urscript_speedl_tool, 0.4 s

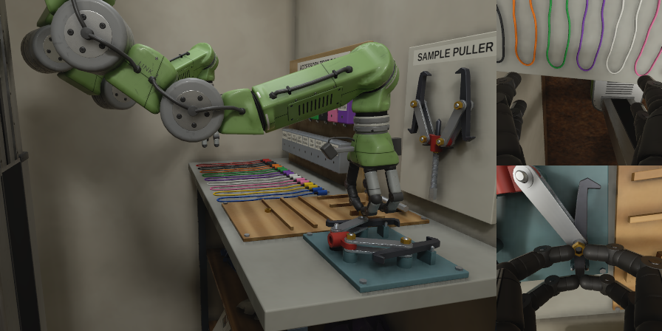R 224 213 661, 6 100 1, -14 -1 99, 8, tips 18 -12 131, 18 12 131, -18 8 129, -18 -8 129. L -137 140 1200, 0 100 0, 31 0 -95, 126, tips 18 74 147, 18 -74 147, -18 -74 147, -18 74 147. Base. Camera 259, 0 18 98, 100 1 0

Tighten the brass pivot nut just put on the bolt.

speedl(in_tool([0.014, -0.035, -0.003, 0.16, -0.01, 2.14]), a=5) # right
rq_move(255) # right
set_thumb([0.000, 0.000, 0.000]) # right
set_index([0.000, 0.000, 0.000]) # right
set_middle([0.000, 0.000, 0.000]) # right
set_ring([0.000, -0.002, -0.001]) # right
speedl(in_tool([0.000, 0.000, 0.000, 0.00, 0.00, 0.00]), a=5) # left
rq_move(0) # left
set_thumb([0.000, 0.000, 0.000]) # left
set_index([0.000, 0.000, 0.000]) # left
set_middle([0.000, 0.000, 0.000]) # left
set_ring([0.000, 0.000, 0.000]) # left
set_base([0.000, 0.000, 0.000])
